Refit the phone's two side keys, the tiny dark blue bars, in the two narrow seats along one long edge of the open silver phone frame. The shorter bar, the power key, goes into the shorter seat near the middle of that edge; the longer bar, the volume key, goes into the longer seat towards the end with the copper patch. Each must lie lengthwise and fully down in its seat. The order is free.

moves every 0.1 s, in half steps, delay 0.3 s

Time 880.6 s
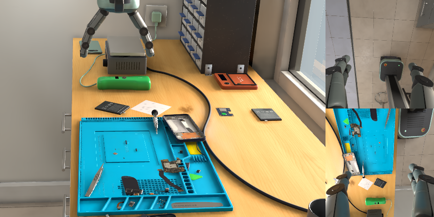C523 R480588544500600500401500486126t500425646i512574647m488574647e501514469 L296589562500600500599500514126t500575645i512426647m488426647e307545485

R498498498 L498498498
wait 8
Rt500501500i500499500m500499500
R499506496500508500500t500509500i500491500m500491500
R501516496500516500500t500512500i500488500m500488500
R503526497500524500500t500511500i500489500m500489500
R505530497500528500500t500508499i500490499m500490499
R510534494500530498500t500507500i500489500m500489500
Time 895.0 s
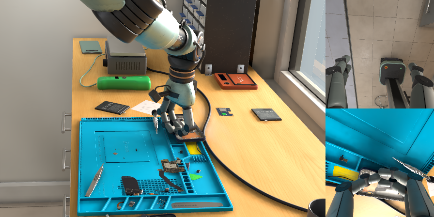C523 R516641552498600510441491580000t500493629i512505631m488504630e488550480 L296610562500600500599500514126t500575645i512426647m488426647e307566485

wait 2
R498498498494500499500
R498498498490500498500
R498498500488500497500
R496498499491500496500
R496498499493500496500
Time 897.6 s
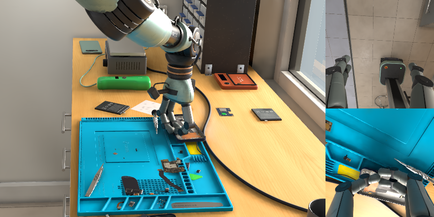C523 R516642552501600498441502581000t500493629i512505631m488505630e484551487 L296610562500600500599500514126t500575645i512426647m488426647e307566484

Rt500493501m500507500
hold
hold
Rt500500499
hold
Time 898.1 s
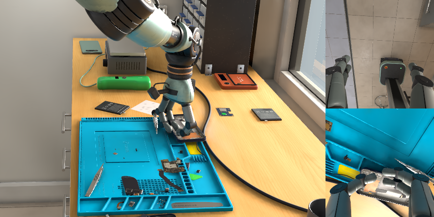C523 R516642552501600498441502581012t500485630i512514630m488514630e484551487 L296610562500600500599500514126t500575645i512426647m488426647e307566484

Rt500501500
hold
hold
R498490498
R498484498
R498478498
R498478498
R498482498
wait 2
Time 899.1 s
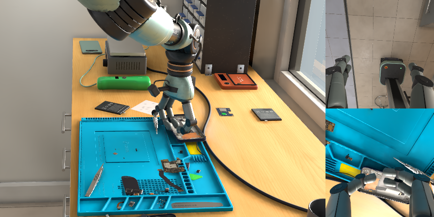C523 R516640552501600498441502581013t500485630i512514630m488515631e485550485 L296610562500600500599500514126t500575645i512426647m488426647e307566484

hold
R483486484500494500500
R464478469500490500500
R446480451502486500500
R434490440502486500500
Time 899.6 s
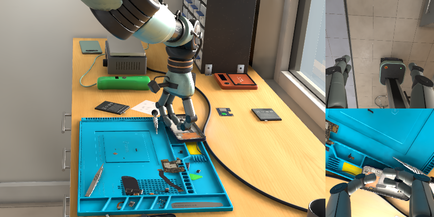C523 R516638552501600498441502581013t500485630i512514630m488515631e486550484 L296610562500600500599500514126t500575645i512426647m488426647e307566484

R427502434502484502500
R430512439502484502500
R444524450500486502500
R461530464500488502500
R478522481
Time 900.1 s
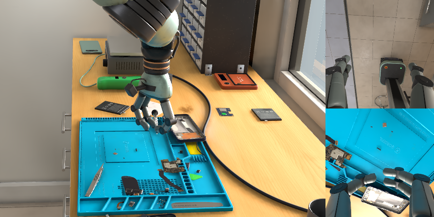C523 R501636538501600500431501572013t500485630i512514630m488515631e494546467 L296610562500600500599500514126t500575645i512426647m488426647e307566484

hold
hold
hold
hold
R500502498
R500508498
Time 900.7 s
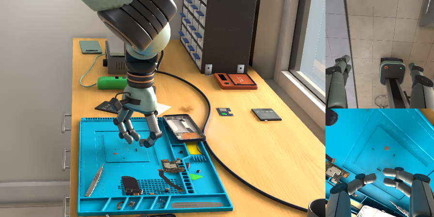C523 R494641533500600500426500568013t500485630i512514630m488515631e493548461 L296610562500600500599500514126t500575645i512426647m488426647e307566485

R498512498
R498512498
R498510498
R498508498
hold
R498500500
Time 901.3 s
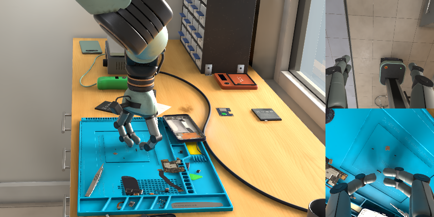C523 R494643533500600499426500568013t500485630i512514630m488515631e491550461 L296610562500600500599500514126t500575645i512426647m488426647e307566485

hold
hold
R498498500
R498496500
Rt500499500
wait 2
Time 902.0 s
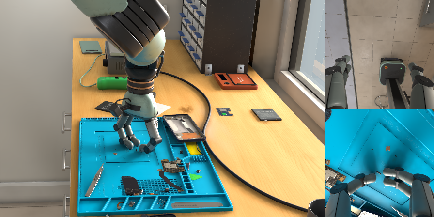C523 R494644533500600499426500568013t500485630i512514630m488514630e490551461 L296610562500600500599500514126t500575645i512426647m488426647e307566485

hold
Rt500501500
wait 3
Rt500505500i500495500m500495500
hold
Rm500495500
Rt500504500i500495500m500495500
Ri500495500m500495500
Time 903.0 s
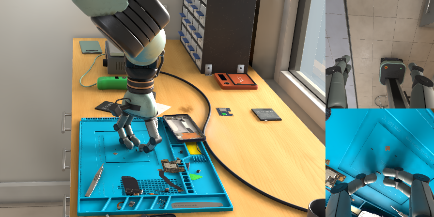C523 R494644533500600499426500568009t500487630i512512630m488513631e490551461 L296610562500600500599500514126t500575645i512426647m488426647e307566485

Rt500504500i500495500m500495500
R499496496t500502500i500499500m500499500
Rt500502498i500499499m500498499
Rt500503498i500498499m500498499
Ri500497499m500497499
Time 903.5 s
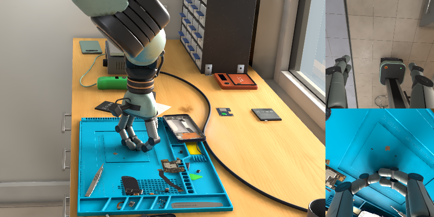C523 R494644533500600499426500568000t500492630i512505630m488506631e490551461 L296610562500600500599500514126t500575645i512426647m488426647e307566485

hold
hold
hold
Ri500497498
hold
hold
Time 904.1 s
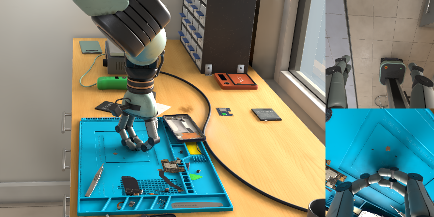C523 R494644532500600499426500568000t500493629i512506631m488504630e490550461 L296610562500600500599500514126t500575645i512426647m488426647e307566485

R498492500
R498486500
R500480498
R498480498
hold
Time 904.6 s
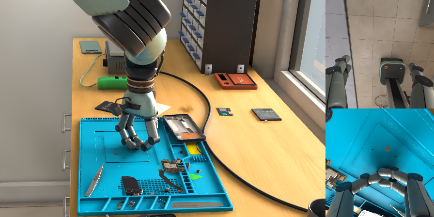C523 R494643533500600500426500568000t500493629i512506631m488504630e490550461 L296610562500600500599500514126t500575645i512426647m488426647e307566485

R498494498
hold
hold
R498502498500504500500
R500506498500510500500
R500508498502514500500
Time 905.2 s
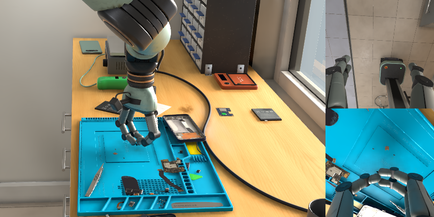C523 R494641532500600499426500568000t500493629i512506631m488504630e493547461 L296610562500600500599500514126t500575645i512426647m488426647e307566485

R498510498502514498500
R499510496500514500500
R498508498500512500500
hold
hold
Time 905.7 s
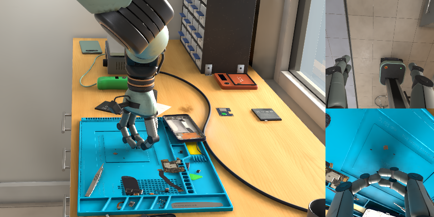C523 R494643532500600500433500574000t500493629i512506631m488504630e492549461 L296610562500600500599500514126t500575645i512426647m488426647e307566485

hold
Rt500501499m500500499
hold
Rt500501500
Rt500500501m500501500
Ri500498499
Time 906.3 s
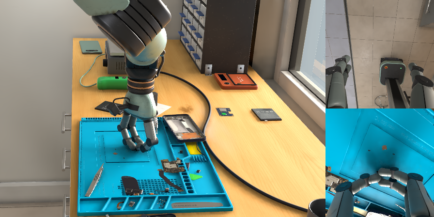C523 R494644532500600500436500577000t500493629i512506631m488504630e491550461 L296610562500600500599500514126t500575645i512426647m488426647e307566485

Ri500499499
Rt500501499i500500501
hold
hold
Rt500498499i500503501m500502501
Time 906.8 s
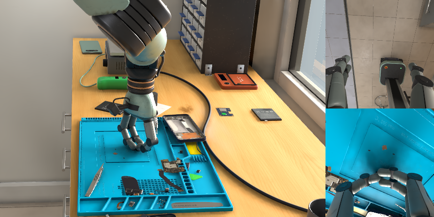C523 R494644532500600500436500577000t500493630i512504630m488505630e491550461 L296610562500600500599500514126t500575645i512426647m488426647e307566485

Rt500495500i500507501m500507501
Rt500492500i500510501m500509501
Ri500508500m500508500
hold
hold
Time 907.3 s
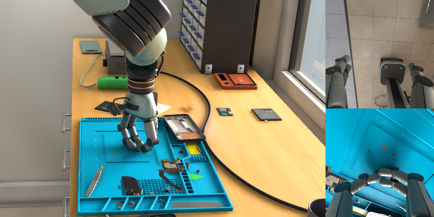C523 R494644532500600500436500577001t500490630i512508631m488508630e491550461 L296610562500600500599500514126t500575645i512426647m488426647e307566485

hold
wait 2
R498492500500492500500
R498484500500486500500
R498480500500482500500
R498482498500482500500
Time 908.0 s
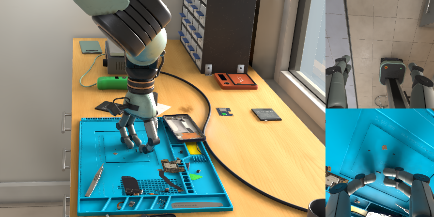C523 R494644532500600500436500577013t500484630i512514631m488515630e491550461 L296610562500600500599500514126t500575645i512426647m488426647e307566485

R498490498500488500500
R498494500
hold
hold
hold
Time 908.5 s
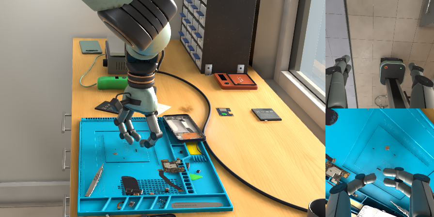C523 R494641532500600500426500568013t500484630i512514631m488515630e493548461 L296610562500600500599500514126t500575645i512426647m488426647e307566485

R498502498
R499506496500498500500
R498510498500496500500
R498512498500496500500
R498512498500496500500
R498510498
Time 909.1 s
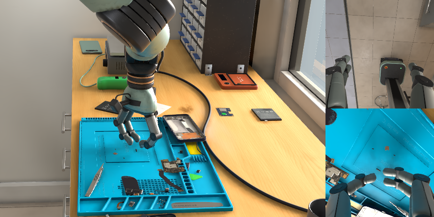C523 R494642532500600500426500567013t500484630i512514631m488515630e492548461 L296610562500600500599500514126t500575645i512426647m488426647e307566485

hold
hold
hold
R498498498
R498496498
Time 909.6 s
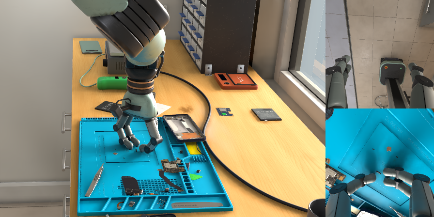C523 R494644532500600499424500565013t500484630i512514630m488514630e490551461 L296610562500600500599500514126t500575645i512426647m488426647e307566485

hold
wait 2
Rt500506499i500495500m500495500
hold
Rt500505500i500495500
Rt500504500i500495500m500495500
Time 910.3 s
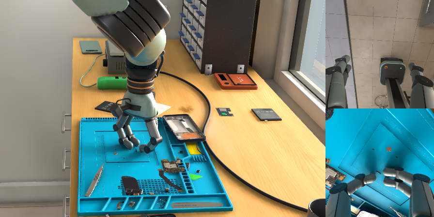C523 R494644532500600500424500565013t500484630i512514630m488514630e490550461 L296610562500600500599500514126t500575645i512426647m488426647e307566485

Ri500495500m500495500
Rt500503500i500495500m500495500
Rt500499500i500499500m500499500
Rt500502499i500498499m500499499
Rt500503498i500498498m500498499
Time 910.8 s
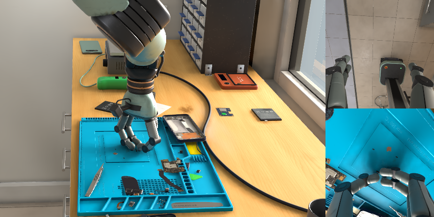C523 R494644532500600499424500565000t500491629i512507631m488508630e490550461 L296610562500600500599500514126t500575645i512426647m488426647e307566485

hold
hold
Ri500497499
hold
hold
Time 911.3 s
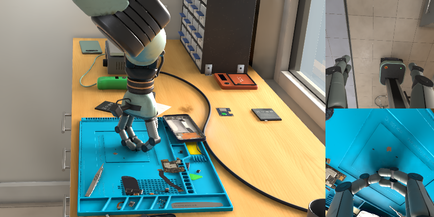C523 R494644532500600499424500565000t500493629i512506630m488504630e490550461 L296610562500600500599500514126t500575645i512426647m488426647e307566485

R498492498
R498486498
R498480498
R498480498
hold
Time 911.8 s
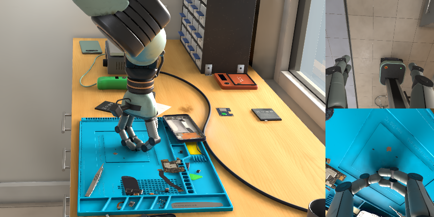C523 R494644532500600500424500565000t500493629i512505631m488504630e490550461 L296610562500600500599500514126t500575645i512426647m488426647e307566485

hold
R498496500
hold
hold
hold
R515486522
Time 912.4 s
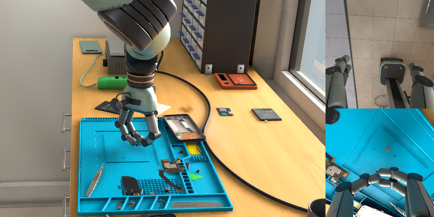C523 R494641532500600499424500565000t500493629i512505631m488504630e493548461 L296610562500600500599500514126t500575645i512426647m488426647e307566485

R533474551
R550478577
R556492587
R551508581
R539518562502498498500
R521514534
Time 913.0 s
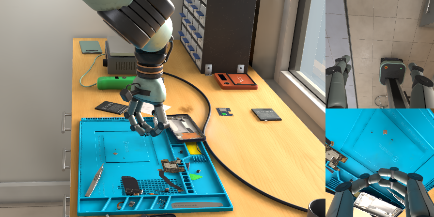C523 R500637542500600500424500565000t500493629i512505631m488504630e491549469 L296610562500600500599500514126t500575645i512426647m488426647e307566485

hold
R500498498500500498500
hold
hold
hold
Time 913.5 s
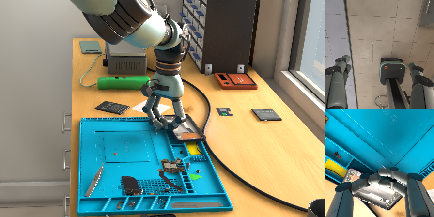C523 R509640556500600500424500565000t500493629i512505631m488504630e483553486 L296610562500600500599500514126t500575645i512426647m488426647e307566484

R502496498504504501500
R510494500508508502500
R516494502510510502500
R519496504512510503500
R518496504515508506500
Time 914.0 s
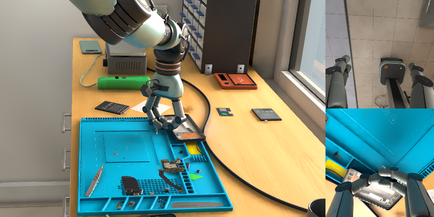C523 R509640556500600501424499565000t500493629i512505631m488504630e483553485 L296610562500600500599500514126t500575645i512426647m488426647e307566484

R516498504519508506500
R510498502
R504498501
R500500502
hold
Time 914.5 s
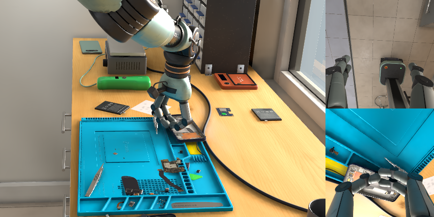C523 R514640557496599513430488571000t500493629i512505631m488504630e486550482 L296610562500600500599500514126t500575645i512426647m488426647e307566484

hold
hold
hold
hold
hold
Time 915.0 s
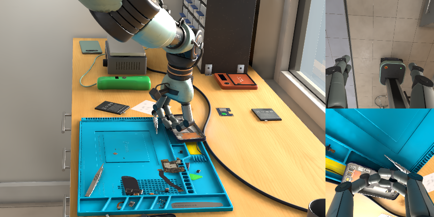C523 R514641558496599515431487571000t500493629i512505631m488504630e486550483 L296610562500600500599500514126t500575645i512426647m488426647e307566485

hold
hold
R498498498502498500500
R497500497502496498500
hold
R498500498500498500500
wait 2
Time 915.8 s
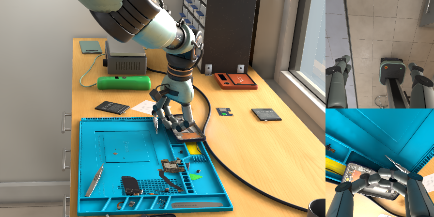C523 R514641558496599515429487570000t500493629i512505631m488504630e486550482 L296610562500600500599500514126t500575645i512426647m488426647e307566484

hold
R498496498500498498500t500502499i500497497
R498496498500494498500
R498496498500492498500
R500496498500494500500
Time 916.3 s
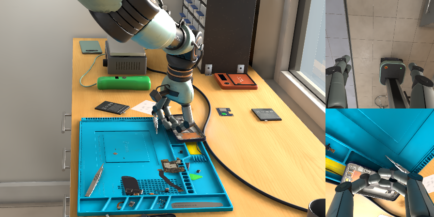C523 R514641558496599515429486569000t500493629i512505631m488504630e486551483 L296610562500600500599500514126t500575645i512426647m488426647e307566484

R501498496500496500500
hold
hold
hold
hold
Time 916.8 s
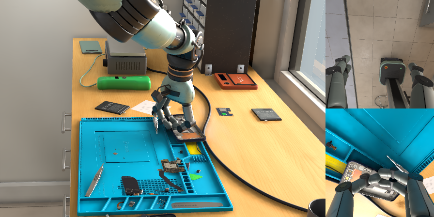C523 R515641558496599515426487566000t500493629i512506630m488504630e486551483 L296610562500600500599500514126t500575645i512426647m488426647e307566484

R498496498
hold
hold
R498498498493500496500
R497498497485500494500
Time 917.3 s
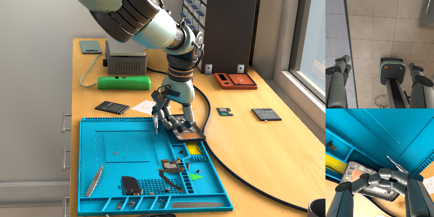C523 R515641558496599515426487566000t500493629i512506630m488504630e486551483 L296610562500600500599500514126t500575645i512426647m488426647e307566484

R496498499482500496500
R498498500484500496500
R498498500489500495500i500497499
R496496499491500496500
R497498497492500498500
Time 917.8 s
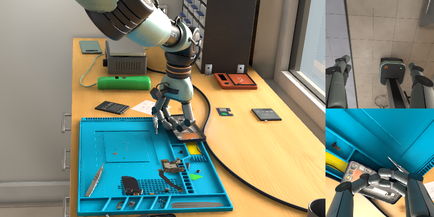C523 R515642557498600505425495566000t500493629i512506630m488504630e484551487 L296610562500600500599500514126t500575645i512426647m488426647e307566484

hold
R498498498498500500500
R500498498
hold
hold
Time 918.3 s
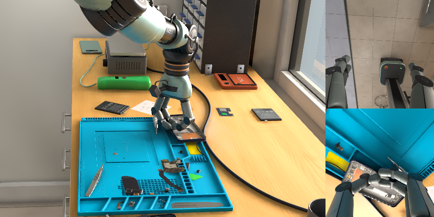C523 R514641557500600499425501566000t500493629i512506630m488504630e481551493 L296610562500600500599500514126t500575645i512426647m488426647e307566484

hold
hold
hold
hold
Rt500501499i500498499
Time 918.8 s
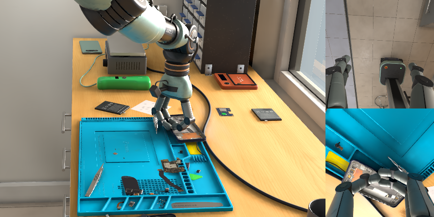C523 R515642557500600498425501566000t500493629i512506631m488504630e480551494 L296610562500600500599500514126t500575645i512426647m488426647e307566484

Rm500501500
hold
Rt500501500i500499500
hold
hold
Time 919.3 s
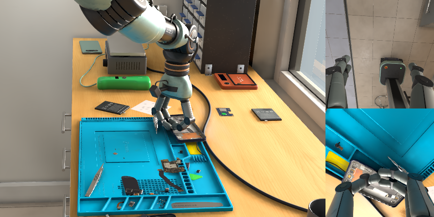C523 R515642557500600498425501566000t500493629i512506631m488504630e480551494 L296610562500600500599500514126t500575645i512426647m488426647e307566484

Rt500500499
Rt500500499i500500499
Rt500498500i500502500m500502500
Rt500497500i500503500m500503500
Rt500495500i500505500m500505500
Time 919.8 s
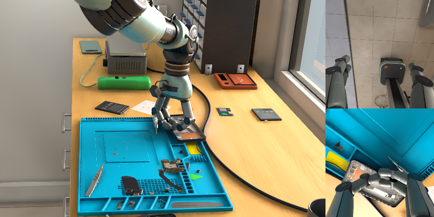C523 R515642557500600498425501566000t500493629i512506631m488505630e480551494 L296610562500600500599500514126t500575645i512426647m488426647e307566484

Rt500493500i500508500m500508501
hold
hold
hold
hold
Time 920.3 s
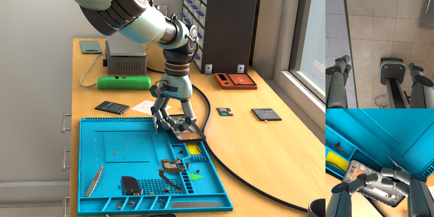C523 R515642557500600498425501566008t500487629i512512631m488511630e480551494 L296610562500600500599500514126t500575645i512426647m488426647e307566484

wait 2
R498490498
R497484497
R498478498
R498478498
R498482498
hold
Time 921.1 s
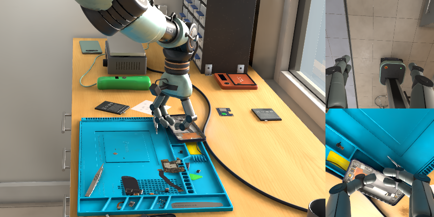C523 R515640557500600498425501566013t500484629i512515631m488514631e481551492 L296610562500600500599500514126t500575645i512426647m488426647e307566484

hold
hold
R497472495t500492501i500508500m500508500
R492448490t500484501i500516500m500517500
R485430478500500498500t500485501
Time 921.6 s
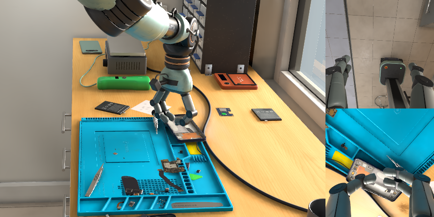C523 R515638557500600498425501566013t500484629i512515631m488514631e483550491 L296610562500600500599500514126t500575645i512426647m488426647e307566484

R473430467t500490500
R466438461
R466456461
R477476474
R490490490
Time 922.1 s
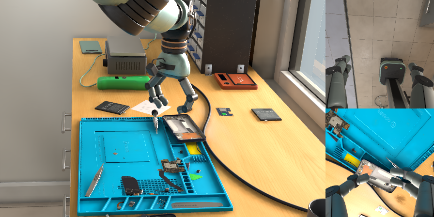C523 R512626554502600499425502566043t500469630i512529631m488530631e491546480 L296610562500600500599500514126t500575645i512426647m488426647e307566484

hold
hold
hold
hold
hold
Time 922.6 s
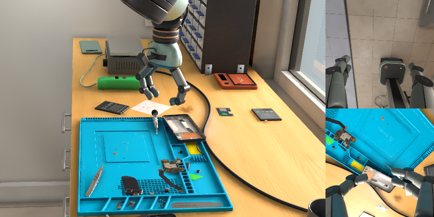C523 R507620549501600498425502566046t500468630i512531631m488531631e497540474 L296610562500600500599500514126t500575645i512426647m488426647e307566485

hold
hold
hold
hold
hold
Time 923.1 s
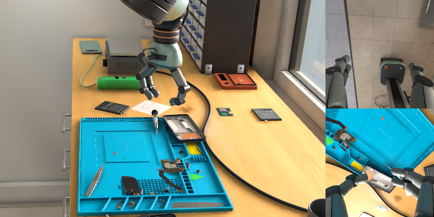C523 R507620549501600498425502567046t500468630i512531631m488531631e497540474 L296610562500600500599500514126t500575645i512426647m488426647e307566485

hold
hold
hold
hold
hold
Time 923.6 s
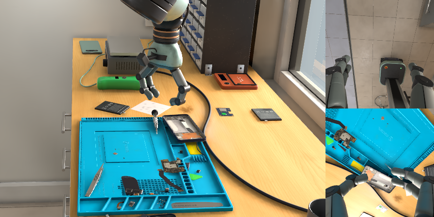C523 R507620549501600498425502566046t500468630i512531631m488531631e497540474 L296610562500600500599500514126t500575645i512426647m488426647e307566485

done
